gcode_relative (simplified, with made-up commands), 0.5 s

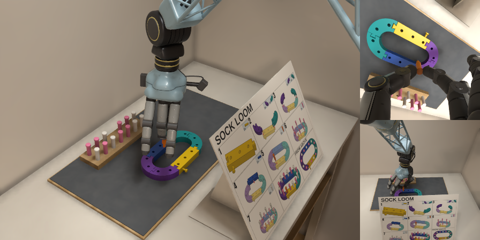R 744 -206 128, -5 11 -99, -45 89 12, 9, tips 0 -18 175, 30 98 175, 0 14 177, -30 95 175. Base. Camera 205 522 823, 45 -67 -59, -82 -57 2

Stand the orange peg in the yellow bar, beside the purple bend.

G91 G1 X-34.1 Y-2.0 Z-24.1 A-0.3 B0.1 C-3.2 S0.0
